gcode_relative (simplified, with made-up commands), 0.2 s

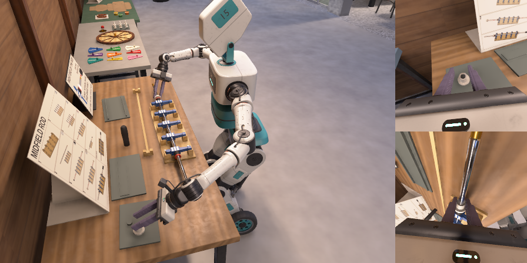R 452 -253 47, 27 61 -74, -90 -12 -42, 26. L 551 718 70, 82 -6 -58, -8 -100 0, 43. Base. Camera 405 1458 994, -10 -80 -59, -99 13 -2

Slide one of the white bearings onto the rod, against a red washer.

T1 G91 G1 X-0.9 Y7.5 Z-0.1 A0.0 B0.0 C0.0 S0.3
